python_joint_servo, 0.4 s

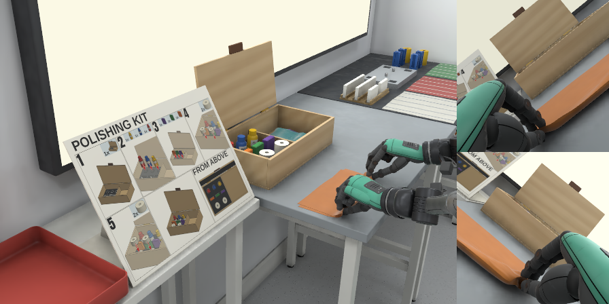R joints 41 34 -85 124 -37 -75 83, 419 24 828, 58 13 -81, 79 18 59, 0, tips 15 38 125, 23 52 126, 8 52 127, -10 43 56, -22 42 51. L joints 45 86 -91 135 -52 -47 118, 411 222 825, 58 -13 -81, -78 19 -59, 0, tips 15 -35 125, 23 -49 125, 7 -49 126, -10 -43 56, -22 -42 51. Torso joints 235. Base. Camera 36 1218 1439, 53 -74 -42, -81 -58 0
right.servo_j([0.711, 0.599, -1.490, 2.163, -0.639, -1.313, 1.452])
right.gripper.move(0.000)
right.move_thumb(0.015, 0.038, 0.125)
right.move_index(0.023, 0.052, 0.126)
right.move_middle(0.008, 0.052, 0.127)
right.move_ring(-0.010, 0.043, 0.056)
right.move_little(-0.022, 0.042, 0.051)
left.servo_j([0.793, 1.497, -1.591, 2.352, -0.911, -0.823, 2.064])
left.gripper.move(0.000)
left.move_thumb(0.015, -0.035, 0.125)
left.move_index(0.023, -0.049, 0.125)
left.move_middle(0.007, -0.049, 0.126)
left.move_ring(-0.010, -0.043, 0.056)
left.move_little(-0.022, -0.042, 0.051)
torso.move(0.235)
base.move(0.000, 0.000, 0.000)

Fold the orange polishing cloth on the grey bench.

right.servo_j([0.701, 0.603, -1.497, 2.175, -0.652, -1.322, 1.452])
right.move_thumb(0.017, 0.059, 0.118)
right.move_index(0.021, 0.043, 0.122)
right.move_middle(0.005, 0.040, 0.121)
right.move_ring(-0.010, 0.042, 0.056)
right.move_little(-0.021, 0.042, 0.051)
left.servo_j([0.784, 1.508, -1.596, 2.364, -0.926, -0.831, 2.069])
left.move_thumb(0.016, -0.050, 0.120)
left.move_index(0.022, -0.043, 0.122)
left.move_middle(0.006, -0.043, 0.122)
left.move_little(-0.021, -0.041, 0.051)
